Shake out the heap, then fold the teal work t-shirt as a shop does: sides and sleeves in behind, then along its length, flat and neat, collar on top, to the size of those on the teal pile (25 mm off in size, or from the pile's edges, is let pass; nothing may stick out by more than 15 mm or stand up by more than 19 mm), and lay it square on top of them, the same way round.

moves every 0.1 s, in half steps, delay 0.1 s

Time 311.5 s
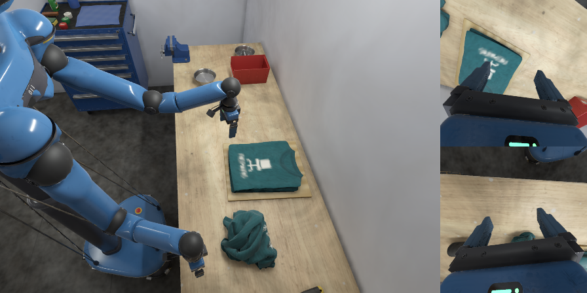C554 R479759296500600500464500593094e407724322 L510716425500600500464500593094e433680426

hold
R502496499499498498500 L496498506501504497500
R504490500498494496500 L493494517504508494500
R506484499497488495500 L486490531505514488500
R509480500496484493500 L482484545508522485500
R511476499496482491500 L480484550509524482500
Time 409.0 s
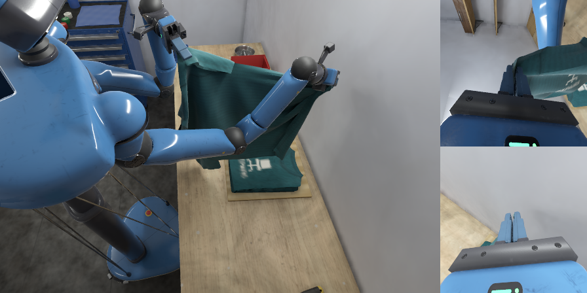C554 R604652430572554544568460438006e512676378 L475617407555525420496596528008e438682452

R493532546498494501500 L494532534502496499500
R493532546498494501500 L494532534504498498500
R493534546500494500500 L495536536504498498500
R493538546500494500500 L494538538502496499500
R494538543500494500500 L494538538
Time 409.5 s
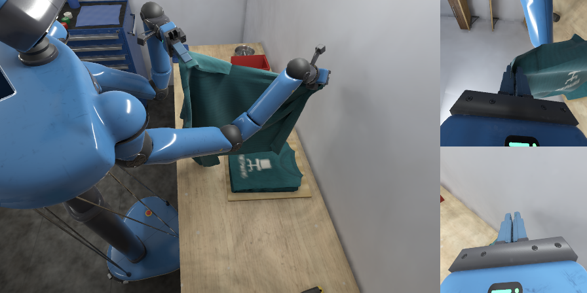C554 R603660442569555547571460442006e509678381 L474626416557526422497596529008e431689455

R494538543500492500500 L494538538502498499500
R494540543500492500500 L493540541503496501500
R494542543500494500500 L493542541503496501500
R492544544498494501500 L494544543504498498500
R493544541498494501500 L493544546504498498500
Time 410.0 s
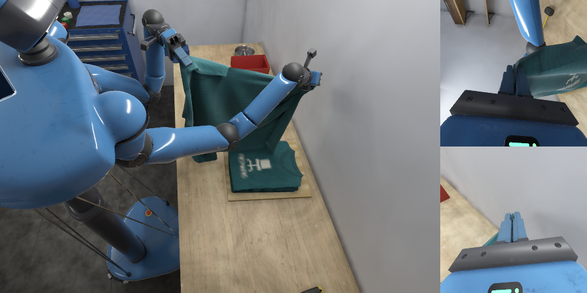C554 R601672454566555551575461447006e506680385 L473637427559527424496595531008e421697458

R493546541500494500500 L492546548502496499500
R493548541500494500500 L492546548502496499500
R494548538500494500500 L492548548
R494548538500494500500 L491550549503496501500
R494552538500494500500 L491550551
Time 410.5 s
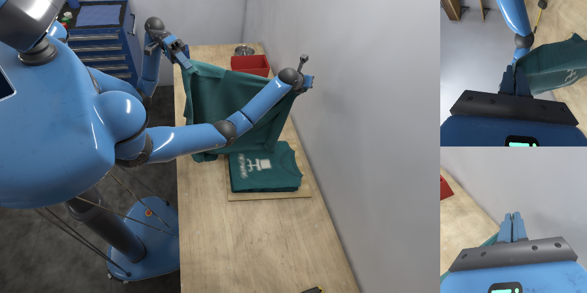C554 R600685466562556554578461451006e503680388 L471651441561528426496595532008e410705459

R493552537500494500500 L492552553502496499500
R493552537498494501500 L491554555504496498500
R495550536498494501500 L491552554
R496542529500494500500 L492542544503498501500
R497532517 L495530531
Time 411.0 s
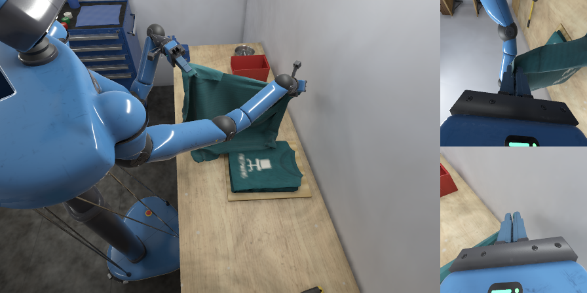C554 R598700476559557557581461456006e502677392 L469665455564529428496594534008e400710458

R499514507 L498516514
hold
R499498498
hold
hold
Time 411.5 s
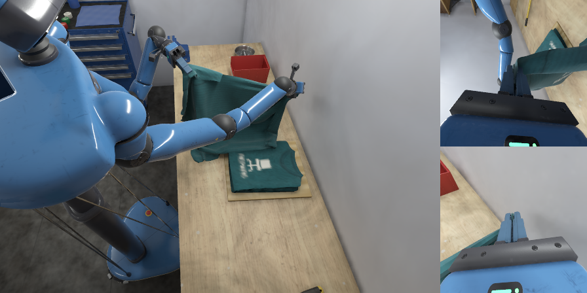C554 R598703478558557558581461457006e502676392 L469668458564529429495594534008e398711458

hold
hold
hold
L497498499
hold
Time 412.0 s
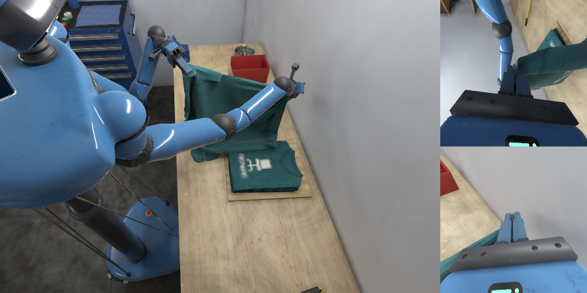C554 R598703478558557558581461457006e502676392 L469668458564529429495594534008e398711458

hold
hold
hold
hold
hold
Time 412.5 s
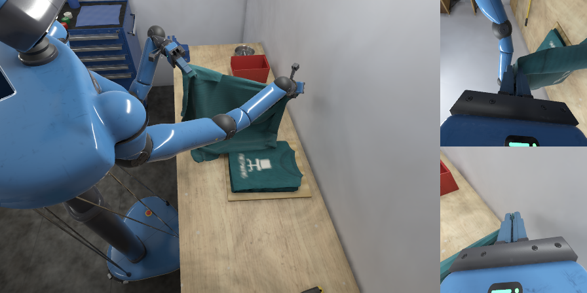C554 R598703478558557558581461457006e502676392 L469668458564529429495594534008e398711458

hold
hold
hold
hold
hold
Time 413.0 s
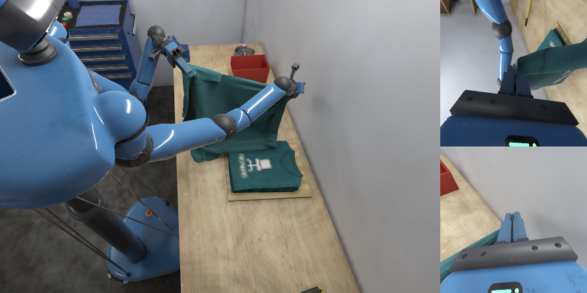C554 R598703478558557558581461457006e502676392 L469668458564529429495594534008e398711458

hold
hold
hold
hold
hold
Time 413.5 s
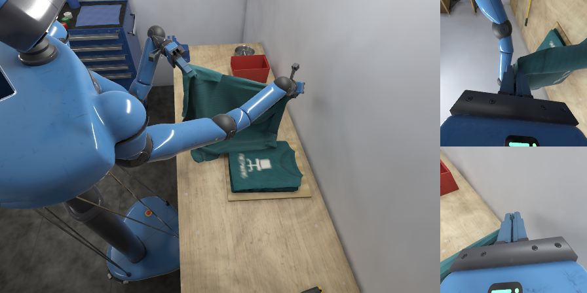C554 R598703478558557558581461457006e502676392 L469668458564529429495594534008e398711458

hold
hold
hold
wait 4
L499498498
R500500496 L498498496 B501501500
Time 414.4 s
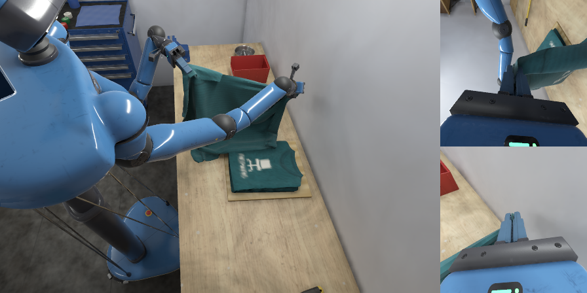C554 R598703478558557558581461457006e502676392 L469668458564529429495594534008e398711458

R501500493 L499498494 B502502500
R502500495 L499500494 B502503500
R502498495 L499500494 B502503500
R502498490 L498498492 B503504500
R503498488 L499498489 B503505500
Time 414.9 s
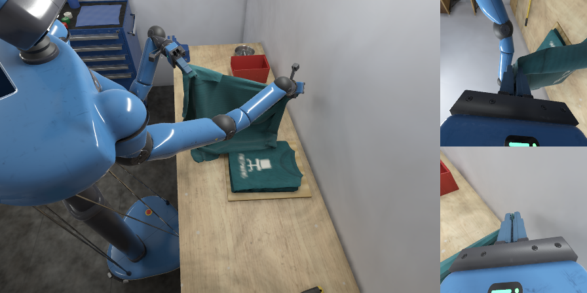C554 R598703478558557558581461457006e502677393 L469668458564529429495594534008e398711459

R502500486 L500498487 B503506500
R502500486 L500498487 B504506500
R501500484 L501498484 B505506500
R503498483 L501500484 B505507500
R503502483 L502500481 B505508500
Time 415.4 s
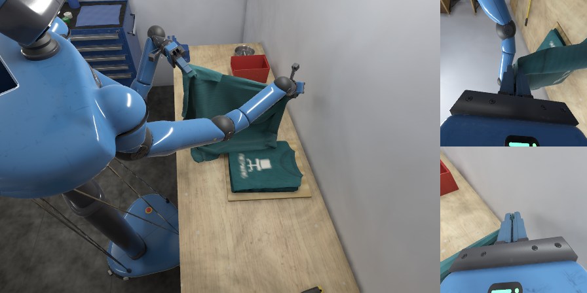C554 R598703477558557558581461457006e501680394 L469668458564529429495594535008e398712461

R502500481 L501498479 B506508500
R503498479 L499498480 B506508500
R504498476 L500498478 B506509499
R504500476 L501500475 B507510499
R504498476 L503500474 B508511500
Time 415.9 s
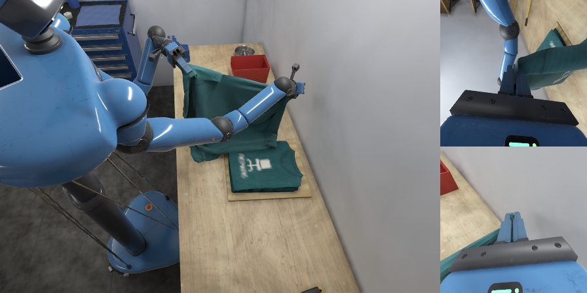C554 R598703477558557558581461456006e500684396 L469668458564529429495594535008e397713463

R504500476 L503498474 B508511500
R505502473 L501498475 B508511500
R504500471 L502498472 B508511500
R503498470 L501498470 B508512500
R505500469 L503500470 B508513500
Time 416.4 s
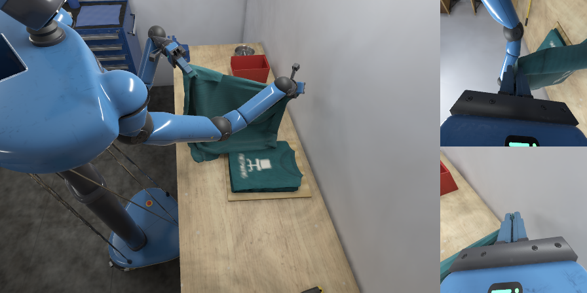C554 R598703477558557558581461456006e499687400 L469668458564529429495594534008e397715467

R505498469 L503500470 B509513500
R503498470 L501498470 B509513500
R505500469 L503498470 B509513500
R507500468 L504498467 B509513499
R506500466 L501500466 B510513499
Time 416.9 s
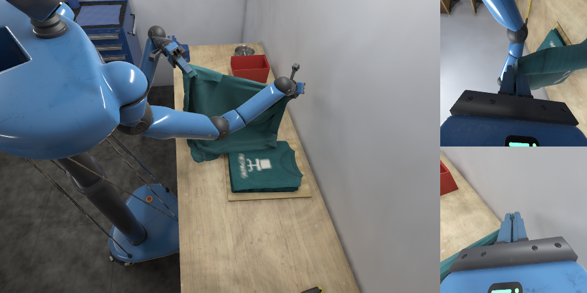C554 R598703477558557558581461456006e498691404 L469668458564529429495594535008e395716471

R505500464 L503500465 B510514500
R504500467 L504498467 B510514500
R505498469 L502498468 B510514500
R506498466 L501498466 B510514500
R506500466 L503498465 B509514500
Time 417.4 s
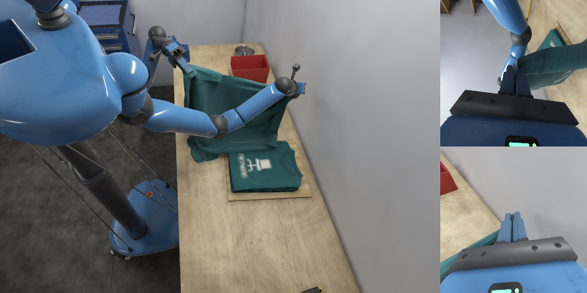C554 R599703477558557558581461456006e497694408 L469668458564529429495594535008e395717476

R505500464 L503500465 B509514500
R505498464 L501498466 B510514500
R505498464 L501498466 B510514499
R505500469 L504500467 B510514499
R505502469 L504500467 B510514500
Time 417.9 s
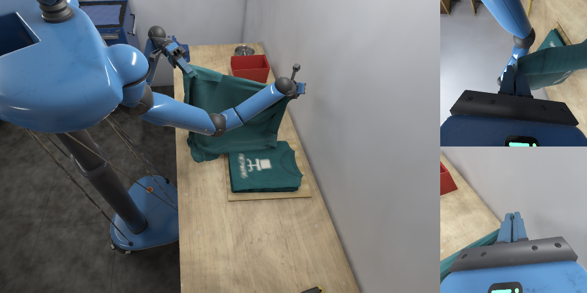C554 R599703476559557558581461456006e495696412 L469668457563529429495594535008e393718481

R506500466 L502498468 B510514500
R504498467 L502498468 B509513500
R505498469 L502498468 B509513500
R505500469 L502498468 B509513500
R505500469 L503498470 B508512499
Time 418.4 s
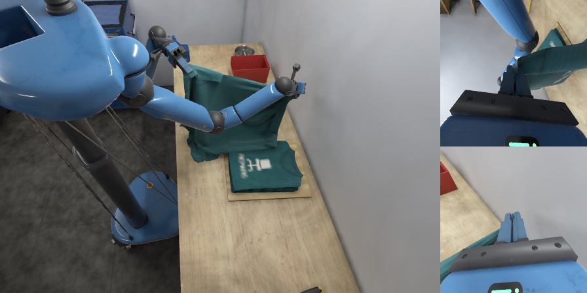C554 R599703477558557558581461456006e494698417 L470668458563529429495594535008e392719485

R504500471 L502500472 B508512500
R504500471 L501500470 B508512500
R504500471 L502498472 B508512500
R505498473 L503498474 B508511500
R504498476 L501498475 B508510500
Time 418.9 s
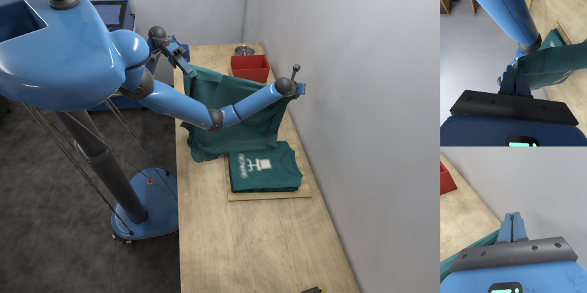C554 R599703476558557558581461456006e493699421 L470668457563529428495594535008e392719490

R504500476 L502498477 B507510500
R504500476 L504498476 B506510500
R502498477 L502498477 B506509499
R501498479 L499498480 B506508499
R504500480 L499500480 B506508500
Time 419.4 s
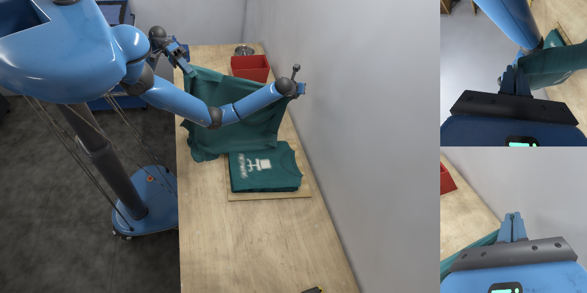C554 R599703476559557557581461456006e493700424 L470668457563529428496594534008e391719494

R505500482 L502500481 B505507500
R504500485 L501498484 B505507500
R502500486 L502498486 B505506500
R500498487 L500498487 B504505500
R503498488 L499498489 B503505500
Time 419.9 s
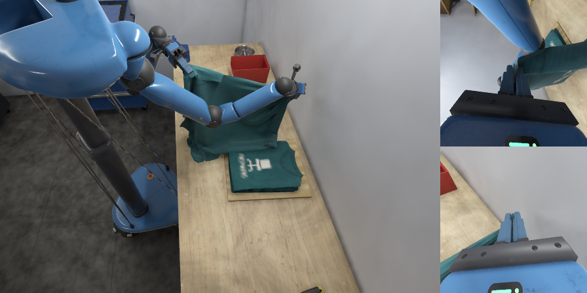C554 R599703476559557557581461456006e492700427 L470668458563529428496594534008e391719496

R503500488 L499498489 B503505500
R500500491 L499498489 B502504500
R499500494 L499500494 B502502500
R500498496 L500500496 B502502500
R503498496 L500500496
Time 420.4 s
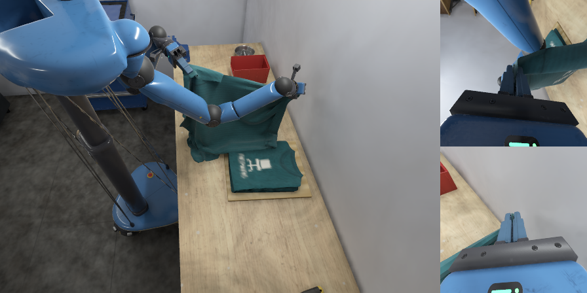C554 R599703476559557557581461456006e492700428 L470668458563529428496594534008e391719498

R501500497
R499500498
hold
hold
hold
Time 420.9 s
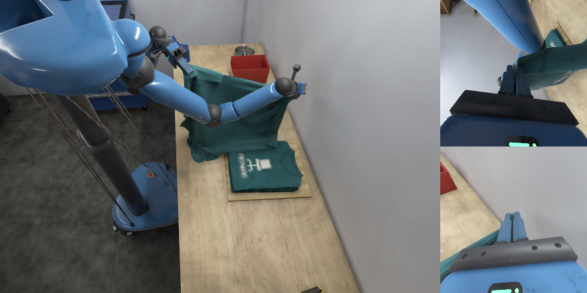C554 R599703476559557557581461456006e492700429 L470668457563529428496594535008e391719498

hold
L500500500
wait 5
L498498501
hold
hold
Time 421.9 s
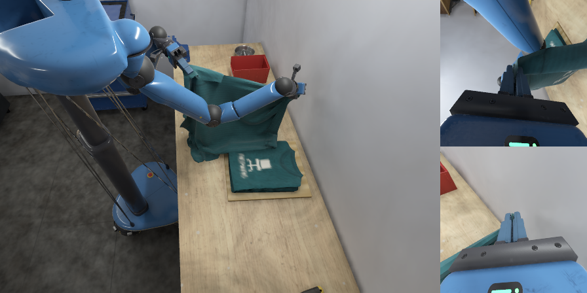C554 R599703476559557557581461456006e492700429 L470668457563529428496594534008e391719498

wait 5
R497506508 L496508511
R496514520 L494516521503500501500
R495524531 L493526532
R493530541 L492534542504502500500
R492534544500502500500 L491538546507502501500
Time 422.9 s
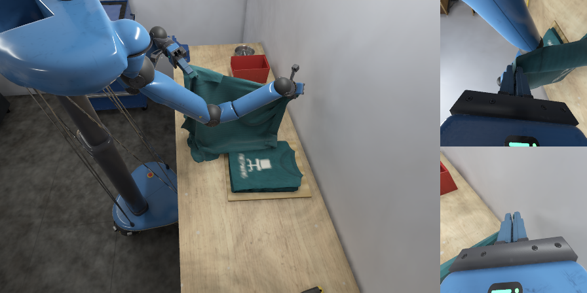C554 R598706480559557558581461456006e491701430 L469672461563530429495593536008e388720499

R495534545 L492538544
R494534543 L492536544505500502500
R493534541 L492538544505500502500
R493534541 L492538544504500500500
R494534543 L492538544507500501500
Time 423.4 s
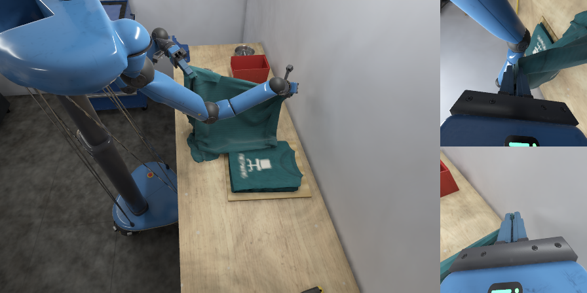C554 R597716492559557557581461455006e488702435 L468682474562535429495591540008e380722502

R492532544501500497500 L492536544507500501500
R494532543 L491536545505500502500
R493534541 L491538545505500502500
R493532541500502500500 L492538544505500502500
R494534543 L492538544504502500500
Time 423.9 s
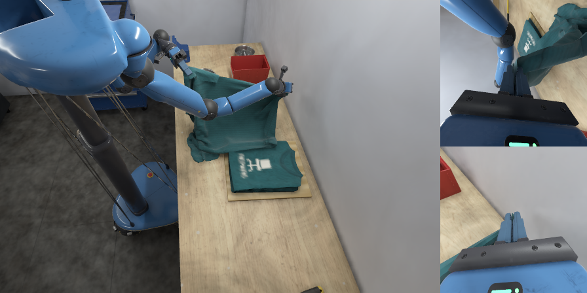C554 R595726505559557557580461455006e486702441 L465694487561539431494589545008e374724504

R494532543 L492536544506502499500
R494532543 L492536544507500501500
R493532541 L492536544505500502500
R492534542502500499500 L492538544505500502500
R494534543 L492538544505500502500
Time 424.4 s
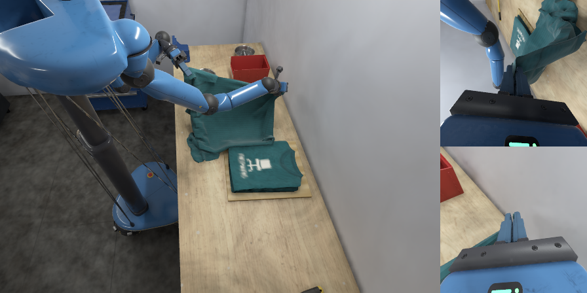C554 R593735516560557557580461454006e487699446 L464704498560542432494587549008e372724505

R494532543 L492538544505500502500
R495532540499502498500 L492536544507500501500
R494526534 L493528537
R496516524 L494520525503500501500
R496508511 L497510512503500501500
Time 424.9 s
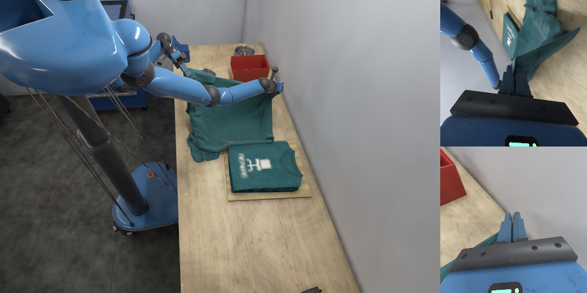C554 R592744527561556556579461453006e489693453 L462714510559546434494585553008e371724506

hold
R501500497
hold
hold
hold
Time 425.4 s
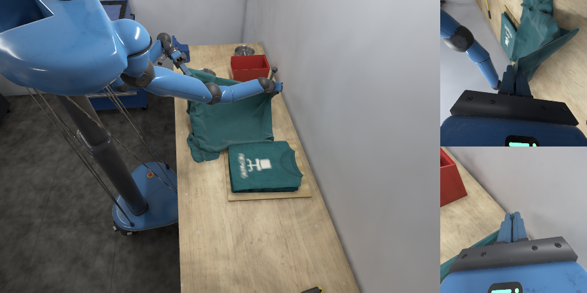C554 R591745528561556556579461453006e490692454 L462715511559547434493584554008e371724507

hold
hold
hold
R500502500 L497502499
R500514500e500514500 L497514499e499516498
R500532500e500534500 L500532500e500534500
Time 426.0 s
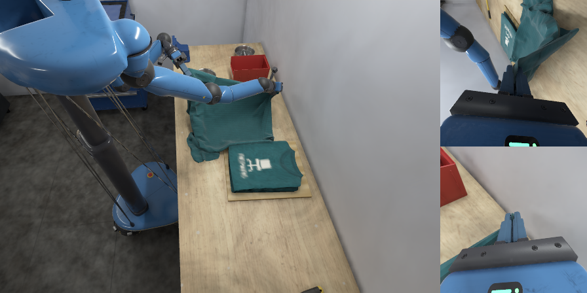C554 R591745528561556556579461454006e490692454 L462715511559547434493584554008e371724507

R500546500e502542499 L500544500e499544498
R501550502e505536502 L501550502e496542497
R500546500e505534502 L498548501e496540497
R500540500e503536501 L497540499e497538499
R500534500e500540500 L497534499e500540500
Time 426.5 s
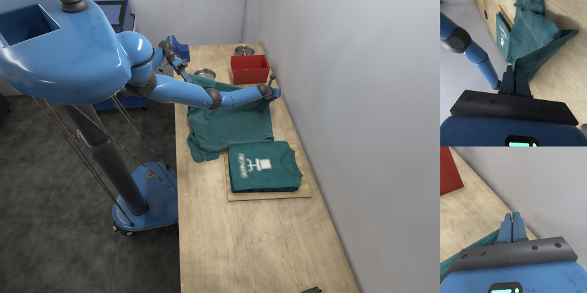C554 R591757528561556556579461454006e491701455 L462727512559547434493584554008e370734506

R500522500e496548495 L500524500e504540505
L500508500
hold
R499500498
hold
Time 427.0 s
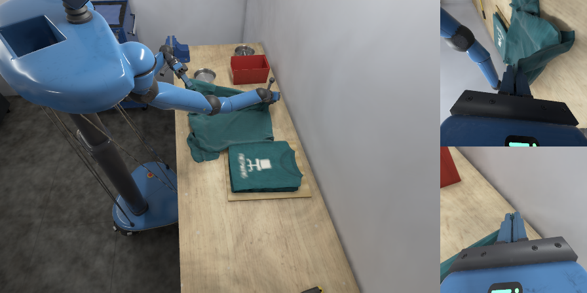C554 R591762529561556556579461454006e490710454 L462732512559547434493584554008e371741507

hold
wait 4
R500498500
hold
hold
hold
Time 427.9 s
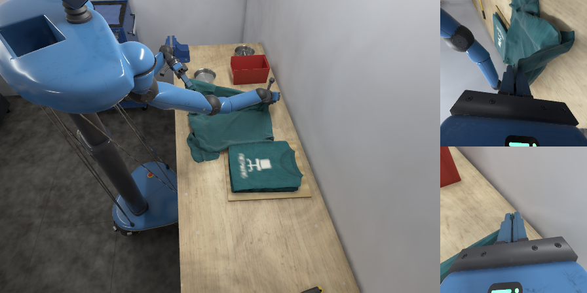C554 R591762528561556556579461454006e490710454 L462732511559547434493584554008e371741507

hold
B501502500
B506509500
B513520500
B520530501
B525537501
B527540501
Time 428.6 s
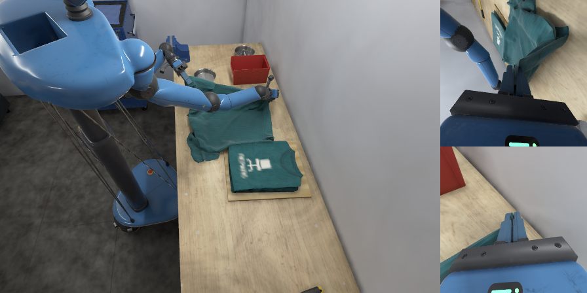C554 R590762536561556557579461453006e488710463 L460732519559547435493584554008e369741516

R500502504500500500500 B526539501
R501498497 B522533500
B516523500
B508512500
hold
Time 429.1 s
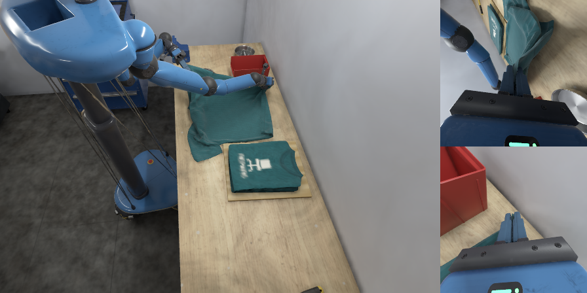C554 R586763562560556556580461454006e485709486 L457733545559546434493584553008e366741539

hold
hold
hold
hold
hold
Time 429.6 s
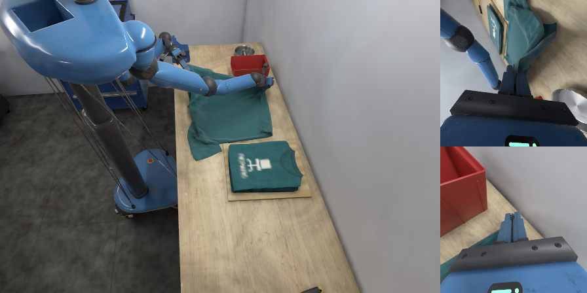C554 R586762561560556557580461454006e485709487 L457732544559547435493584554008e366741539

R500500500
hold
hold
hold
hold
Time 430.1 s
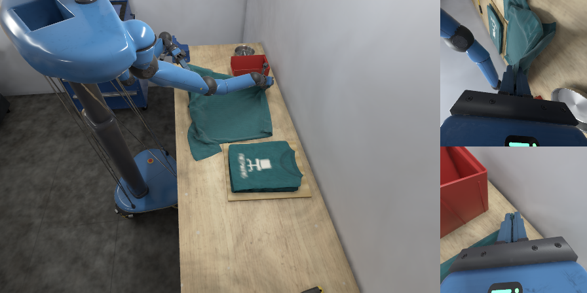C554 R586763562560556557580461454006e485709487 L457732544559547434493584554008e366741539

hold
L499502503
L498510505504502503500
L497520512507506505500
L497532521511508508500
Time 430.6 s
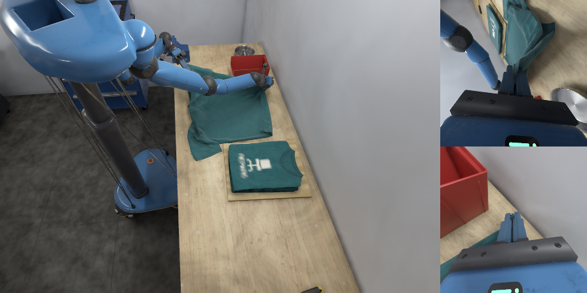C554 R586763562560556557580461454006e485709487 L456734545558548434493583555008e366741540

L494544529514510511500
L494548534516512514500
L494546534516512514500
L495548531514510515500
L495548531516510514500
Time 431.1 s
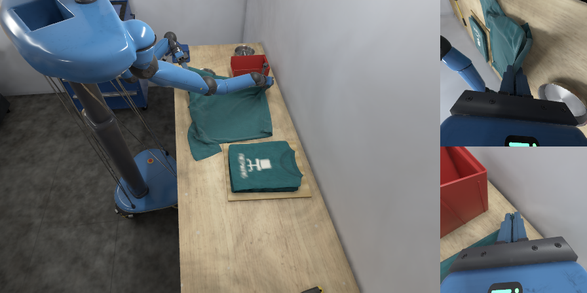C554 R586763562560556557580461454006e485709487 L455745553546562436491575566008e371740544

L493548532516510514500
L493546532515512513500
L495536527513510509500
L498524519511506508500
L497512508
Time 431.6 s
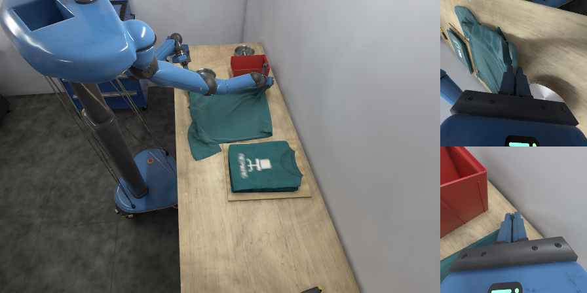C554 R586763562560556557580461454006e485709487 L454758562531575442491563577008e377738548

hold
hold
hold
L500500500
hold
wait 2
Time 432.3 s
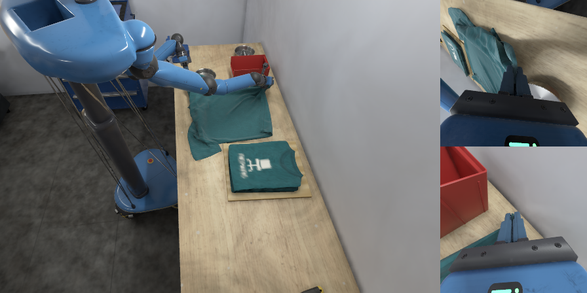C554 R586763562560556557580461454006e485709487 L454759562529577443490562578008e377738548

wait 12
R498506501e500508500 L500506500e501506502
R498520501e500522500 L500520500e501520502
R500536500e500534500 L500536500e500534500
R502544499e503538501 L500544500e500542500
R502544499e502540499 L500544500e500542500
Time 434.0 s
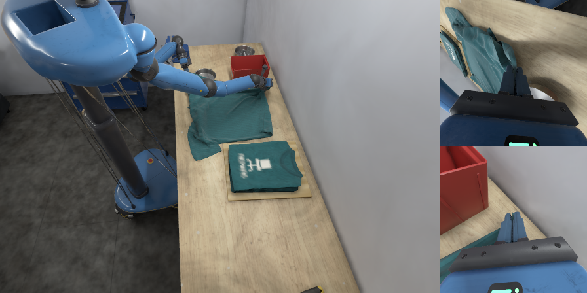C554 R586767562560556557580461454006e485713487 L454764562529577443490562578008e377742548

R500536500e499544498 L500536500e501540502
R500520500e497532499 L498520501e501528502
hold
hold
L499500498
